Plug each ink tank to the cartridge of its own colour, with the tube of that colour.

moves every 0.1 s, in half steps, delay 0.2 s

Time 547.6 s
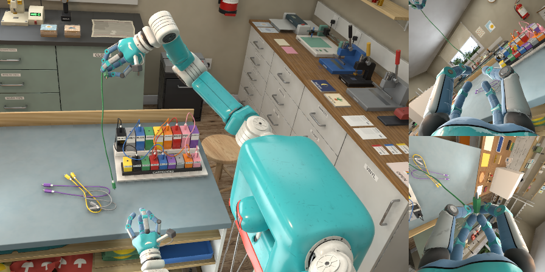C534 R445639524426567497439435545009t500485622i514500622m500508620r492500619e507654573 L479736476468474591594501533030t500522623i522500623m500478623r479500624e534727370

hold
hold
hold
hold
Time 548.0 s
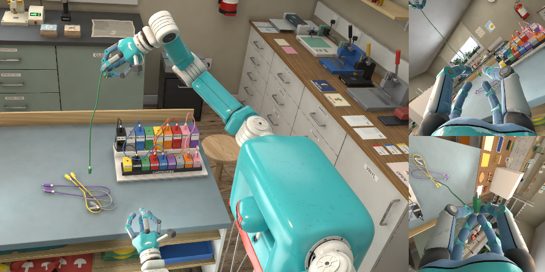C534 R445639524426567497439435545009t500485622i514500622m500508620r492500619e507654573 L479736476468474591594501533030t500522623i522500623m500478623r479500624e534727370

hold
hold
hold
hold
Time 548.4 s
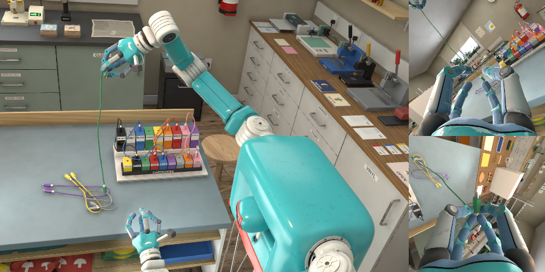C534 R445639524426567497439435545009t500485622i514500622m500508620r492500619e507654573 L479736476468474591594501533030t500522623i522500623m500478623r479500624e534727370

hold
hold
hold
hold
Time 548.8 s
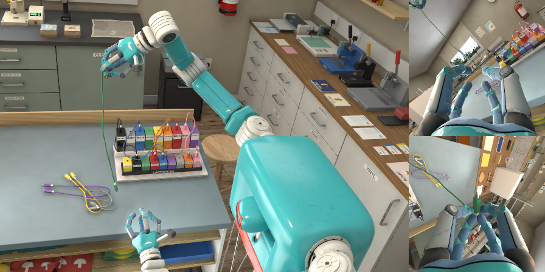C534 R445639524426567497439435545009t500485622i514500622m500508620r492500619e507654573 L479736476468474591594501533030t500522623i522500623m500478623r479500624e534727370

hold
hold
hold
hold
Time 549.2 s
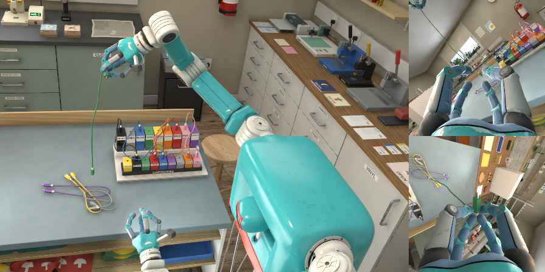C534 R445639524426567497439435545009t500485622i514500622m500508620r492500619e507654573 L479736476468474591594501533030t500522623i522500623m500478623r479500624e534727370

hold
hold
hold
B492500499
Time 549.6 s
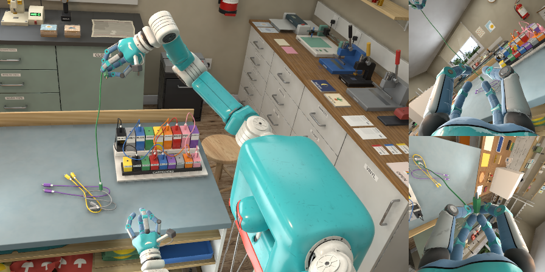C534 R445639524426567497439435545009t500485622i514500622m500508620r492500619e507654573 L479736476468474591594501533030t500522623i522500623m500478623r479500624e534727370

B478500498
L510494501500500500500 B468500496
B469500496
B479500496
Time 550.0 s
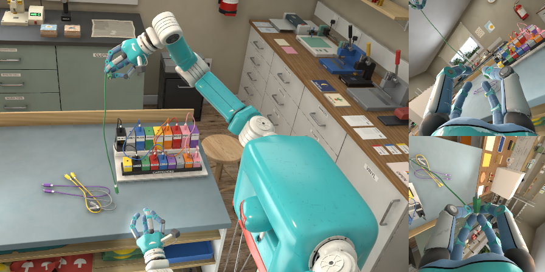C534 R453639527426567497439435546009t500485622i514500622m500508620r492500619e515654575 L487736478469474591595501533030t500522623i522500623m500478623r479500624e542727372

L490502499
hold
hold
hold
